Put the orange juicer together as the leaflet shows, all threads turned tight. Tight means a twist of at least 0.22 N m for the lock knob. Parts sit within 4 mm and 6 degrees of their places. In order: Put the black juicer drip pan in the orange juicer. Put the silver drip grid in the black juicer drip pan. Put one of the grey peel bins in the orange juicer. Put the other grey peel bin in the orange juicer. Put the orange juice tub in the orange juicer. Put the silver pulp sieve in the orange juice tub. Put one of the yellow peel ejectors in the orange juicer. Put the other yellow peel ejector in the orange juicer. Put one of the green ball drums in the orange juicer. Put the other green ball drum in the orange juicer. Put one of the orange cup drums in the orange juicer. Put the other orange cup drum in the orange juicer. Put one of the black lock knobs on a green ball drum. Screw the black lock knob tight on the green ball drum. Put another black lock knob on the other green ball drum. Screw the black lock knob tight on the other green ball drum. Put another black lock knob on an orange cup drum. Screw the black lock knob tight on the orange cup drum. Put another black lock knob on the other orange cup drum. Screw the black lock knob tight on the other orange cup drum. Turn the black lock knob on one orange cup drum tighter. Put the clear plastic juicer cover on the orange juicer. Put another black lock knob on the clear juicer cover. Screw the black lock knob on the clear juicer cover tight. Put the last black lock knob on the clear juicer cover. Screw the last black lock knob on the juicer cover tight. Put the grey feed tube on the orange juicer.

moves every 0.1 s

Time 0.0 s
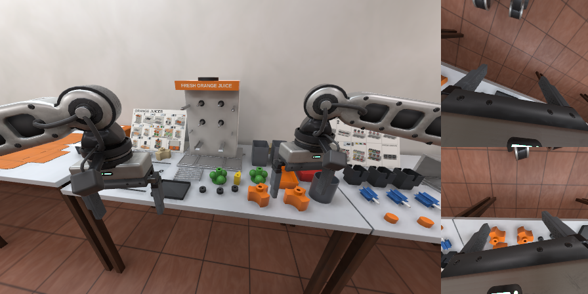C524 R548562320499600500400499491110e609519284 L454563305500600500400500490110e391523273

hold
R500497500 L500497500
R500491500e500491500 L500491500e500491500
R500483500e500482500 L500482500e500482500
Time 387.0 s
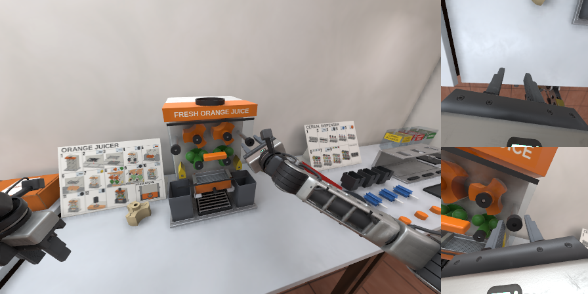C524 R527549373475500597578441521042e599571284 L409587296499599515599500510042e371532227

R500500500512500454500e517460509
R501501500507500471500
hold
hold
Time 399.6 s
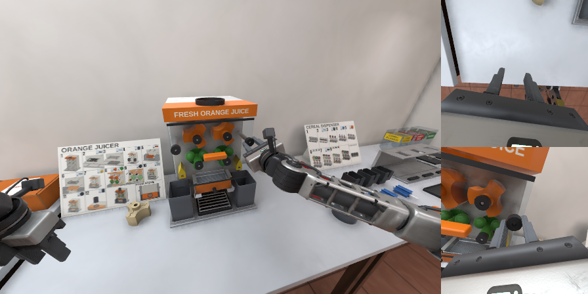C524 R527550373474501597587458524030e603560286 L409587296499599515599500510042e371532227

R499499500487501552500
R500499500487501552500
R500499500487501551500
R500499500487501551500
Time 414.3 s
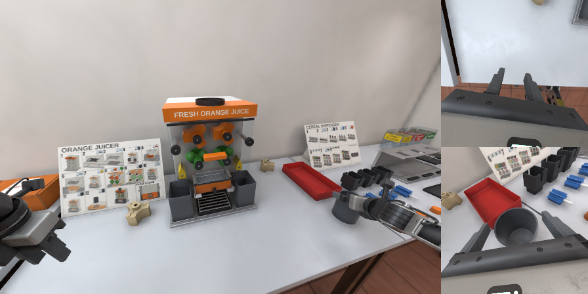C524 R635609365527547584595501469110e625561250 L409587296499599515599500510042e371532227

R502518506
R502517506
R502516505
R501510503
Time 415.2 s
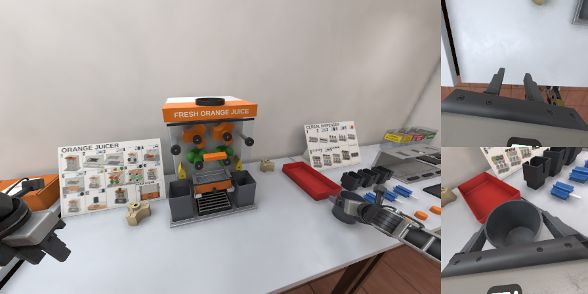C524 R636616368527547584595501469105e621567253 L409587296499599515599500510042e371532227

hold
hold
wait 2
R499483500
R497466500e510480496
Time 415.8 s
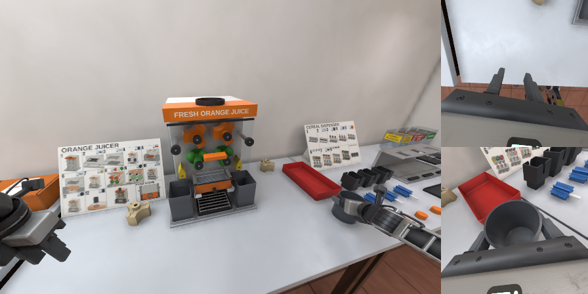C524 R635614368527547584595501469086e622566253 L409587296499599515599500510042e371532227

R489457499e511476495
R478459497500498500500e510477495
R468461497500497500500
R461464496499496500500
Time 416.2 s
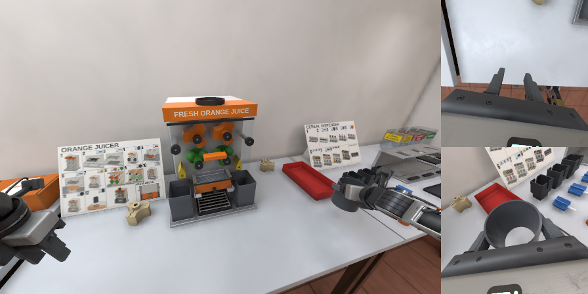C524 R627596367525547584596500471086e626556251 L409587296499599515599500510042e371532227

R458464497499497500500
R457465497499497500500
R457465496500496500500
R458465496500496500500
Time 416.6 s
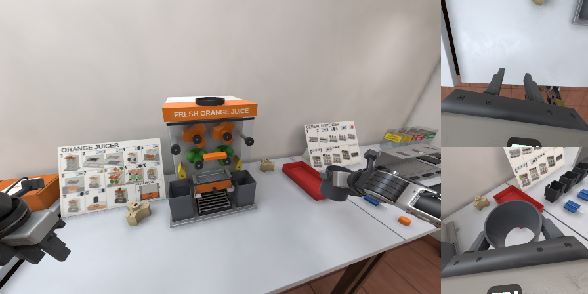C524 R608581365521548585597500476086e626553253 L409587296499599515599500510042e371532227

R458465497500496501500
R457465497500496501500
R457465496500496500500
R457464496500496500500
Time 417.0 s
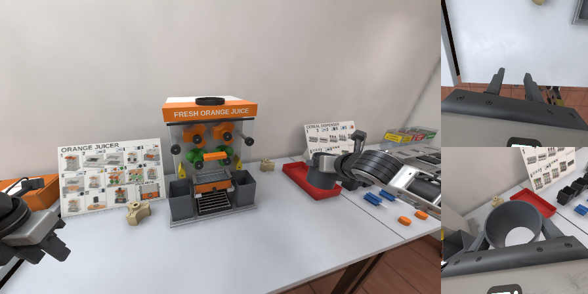C524 R590565363516549586598500481086e623556260 L409587296499599515599500510042e371532227

R458464497500497500500
R458465497500497500500
R457465496500496500500
R458464496500496500500
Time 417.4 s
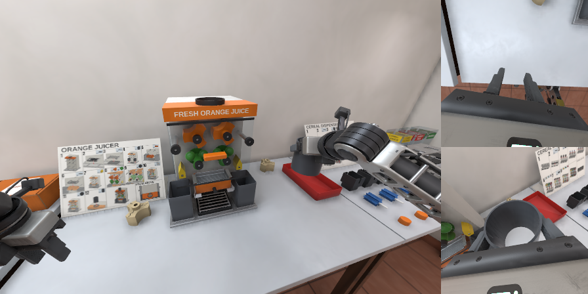C524 R572550361512549586599500486086e614559275 L409587296499599515599500510042e371532227

R458465496500496500500
R457465496500497500500
R457465496501497500500
R458465496501496500500
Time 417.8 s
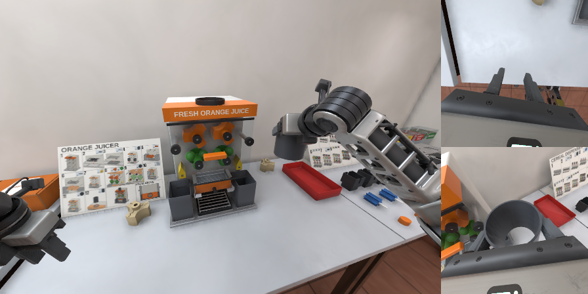C524 R553535359507549587600500491086e601554291 L409587296499599515599500510042e371532227

R458465496501496500500
R458465496500496500500e461477527
R458465496500497500500e462474523
R459466496501497500500e471464516
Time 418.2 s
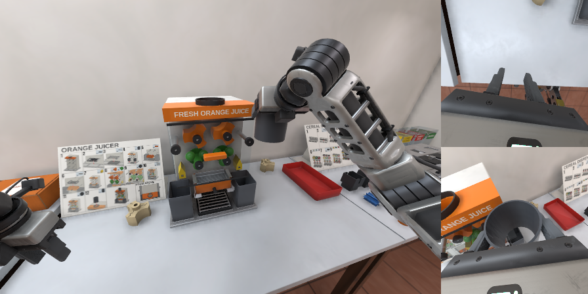C524 R535520358503549587600500497086e585544303 L409587296499599515599500510042e371532227

R461467496501497500500e481455508
R463468496501496500500e483453504
R464470496501496500500e484454500
R465471497e481457498
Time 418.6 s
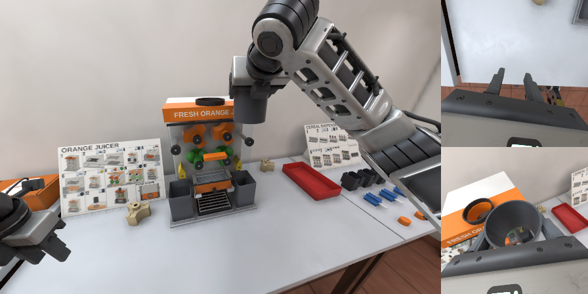C524 R518507356499548588600500502086e576524305 L409587296499599515599500510042e371532227

R466471497500497500500e477463497
R465471498501496500500e473470497
R468475505e471479498
R471480513501498501500
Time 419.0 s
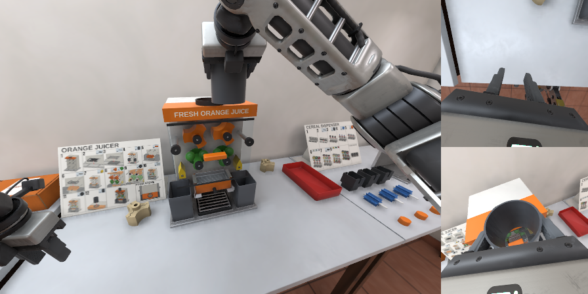C524 R504495356495547588600500506086e565511304 L409587296499599515599500510042e371532227

R478489521
R485495527501499500500
R490499530
R491501530
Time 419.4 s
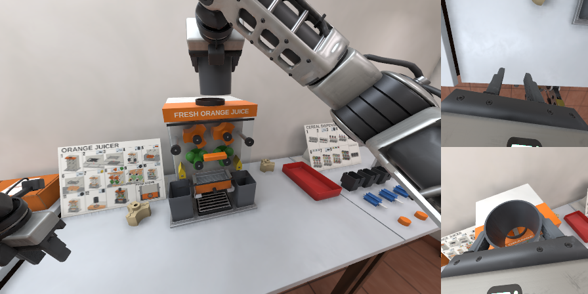C524 R496492367494547588600500507086e556508303 L409587296499599515599500510042e371532227

R492503530
R493503529
R494502527
R494502523
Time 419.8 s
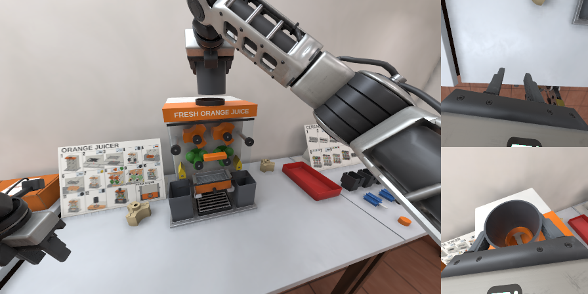C524 R493493379494547588600500507086e548508303 L409587296499599515599500510042e371532227

R496501514
R498500506
hold
hold
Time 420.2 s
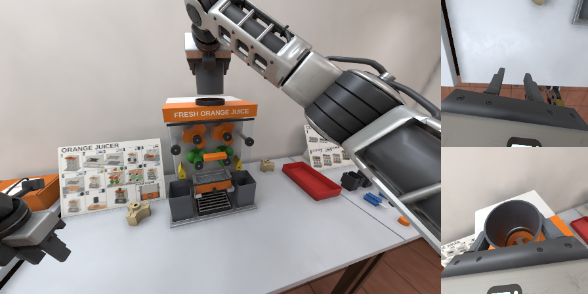C524 R491493383494547588600500507086e545508302 L409587296499599515599500510042e371532227

R500507500499499501500
R500514501499498501500
R500516501
R500513500500499500500
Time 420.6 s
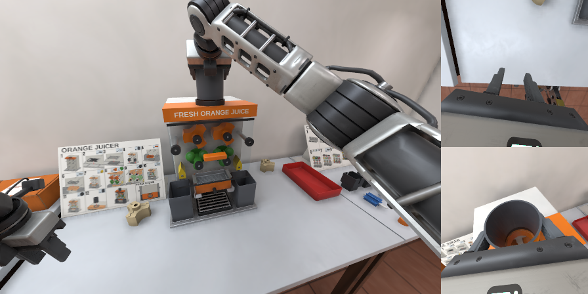C524 R491498383492547588600501509086e548511304 L409587296499599515599500510042e371532227

R499511499
R499514501
R500514503
R500513504
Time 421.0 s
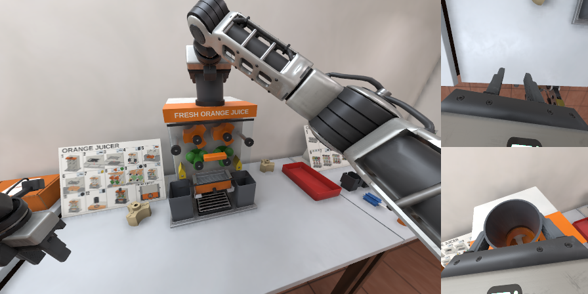C524 R491499382492545589600499510087e550513305 L409587296499599515599500510042e371532228

hold
hold
R500503506
R500495506
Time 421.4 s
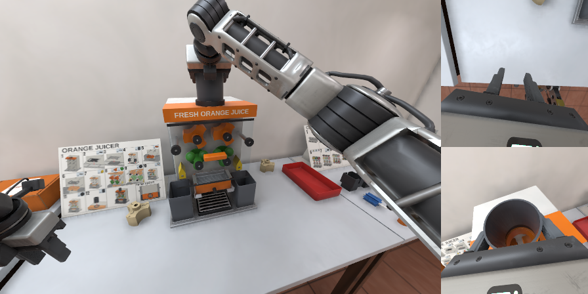C524 R491499383492547588600500509086e549512305 L409587296499599515599500510042e371532227

R500489504
R500485501
R500489499
hold
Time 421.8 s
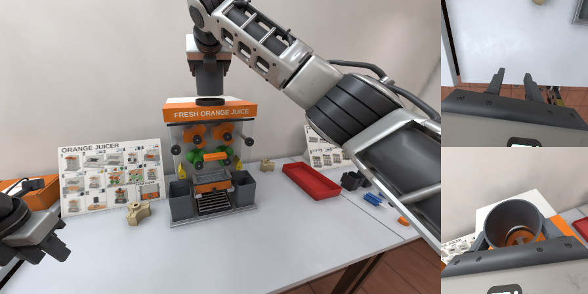C524 R491494383491547588600501510086e546509303 L409587296499599515599500510042e371532227

hold
R500500500
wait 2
R500506499497500501500
R500513499494501501500
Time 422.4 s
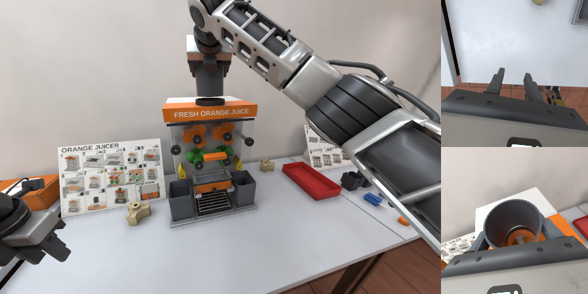C524 R491496383491550586600502509086e546509303 L409587296499599515599500510042e371532227

R500515499
R499513499499500500500
R500511500
R501509500
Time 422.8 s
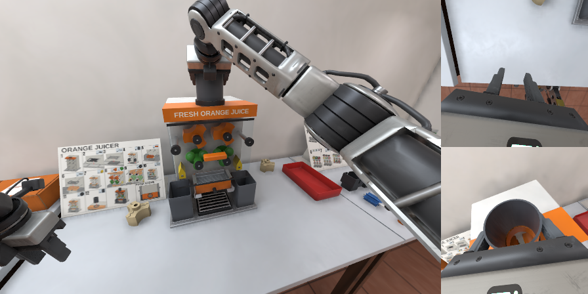C524 R491502383491552585600502509086e547512304 L409587296499599515599500510042e371532227

R500505500
hold
hold
R500501500499500500524
hold
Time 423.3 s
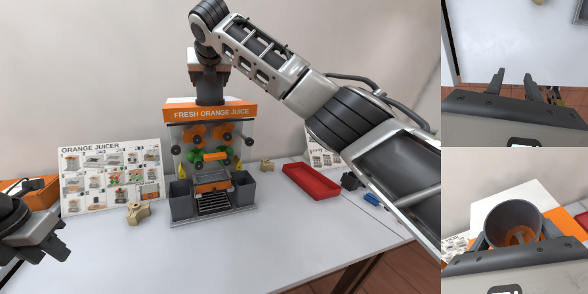C524 R491502383491552585600502509086e548512304 L409587296499599515599500510042e371532227

hold
hold
hold
hold
R500496494
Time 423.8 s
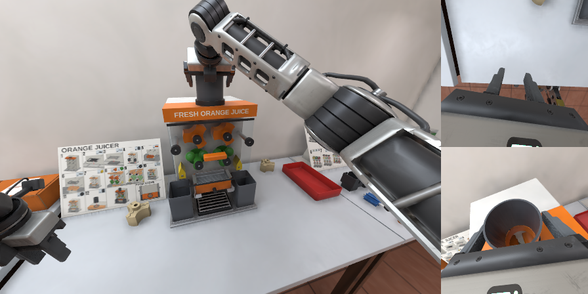C524 R491502383491552585600502509110e548512304 L409587296499599515599500510042e371532227

R501490484
R503486476
R504485472
R503488467
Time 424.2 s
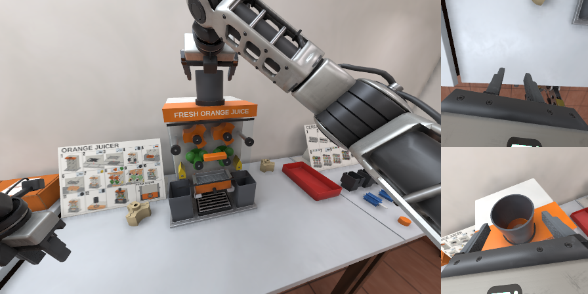C524 R492496372491552585600502509110e551510304 L409587296499599515599500510042e371532227

R503493459
R504497455500500500500
R505498456
R504498462e511493497
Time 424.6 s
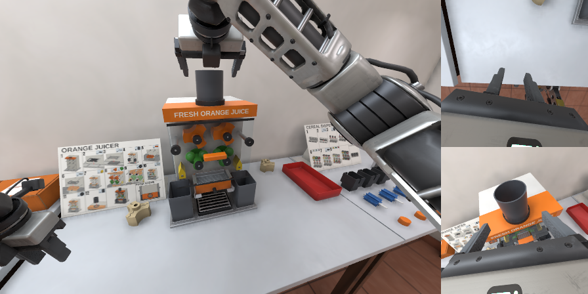C524 R494495353491551585600503509110e556510304 L409587296499599515599500510042e371532227

R503499471e511489495
R502500481e508490495
R501500492e504495497
hold
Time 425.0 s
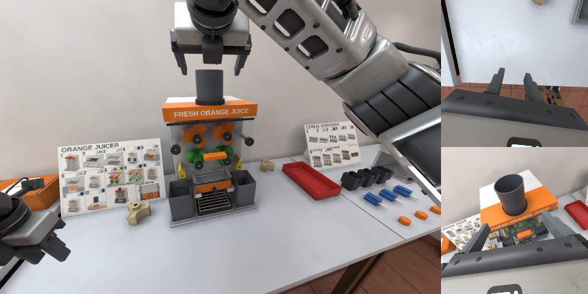C524 R495494347491552585600502509110e560505302 L409587296499599515599500510042e371532227

hold
hold
hold
hold
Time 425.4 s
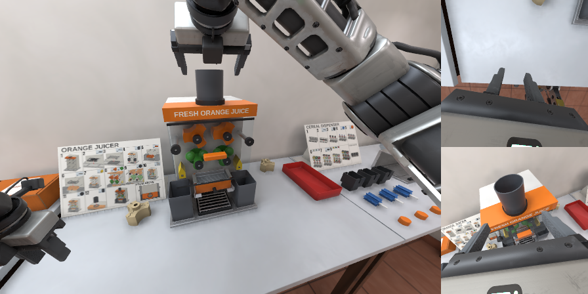C524 R495494347491552585600502509110e560505302 L409587296499599515599500510042e371532227

hold
hold
hold
